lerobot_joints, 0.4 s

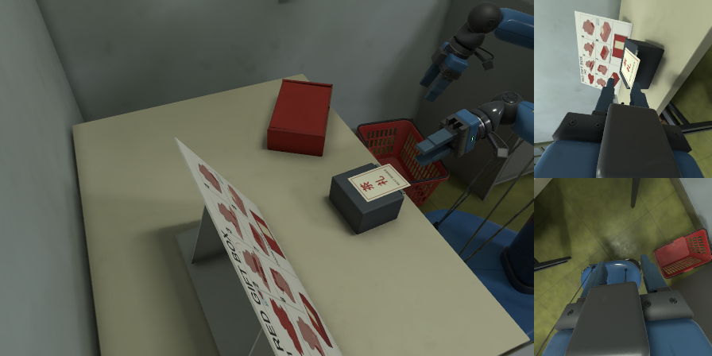R joints -6 -29 136 -2 -87 6, 325 -200 867, 35 0 -94, -1 -100 0, 62. L joints -52 -18 110 -76 -81 -4, 419 131 917, 85 46 -24, -21 -11 -97, 31. Torso joints 691. Base. Camera 724 827 1537, 4 -70 -72, -100 -6 0
{"right_j1.pos": -5.7, "right_j2.pos": -29.5, "right_j3.pos": 136.1, "right_j4.pos": -2.2, "right_j5.pos": -86.6, "right_j6.pos": 5.7, "right_grip.pos": 66, "left_j1.pos": -51.7, "left_j2.pos": -18.4, "left_j3.pos": 110.1, "left_j4.pos": -75.6, "left_j5.pos": -80.9, "left_j6.pos": -4.1, "left_grip.pos": 33, "t1.pos": 690.8, "forward.pos": 0.0, "left.pos": 0.0, "turn_left.pos": 0.0}

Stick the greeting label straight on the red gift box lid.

{"right_j1.pos": -5.7, "right_j2.pos": -29.1, "right_j3.pos": 137.7, "right_j4.pos": -2.2, "right_j5.pos": -88.5, "right_j6.pos": 5.6, "right_grip.pos": 66, "left_j1.pos": -51.7, "left_j2.pos": -18.5, "left_j3.pos": 111.7, "left_j4.pos": -75.3, "left_j5.pos": -81.3, "left_j6.pos": -5.6, "left_grip.pos": 33, "t1.pos": 655.1, "forward.pos": -0.1, "left.pos": 0.0, "turn_left.pos": 0.0}
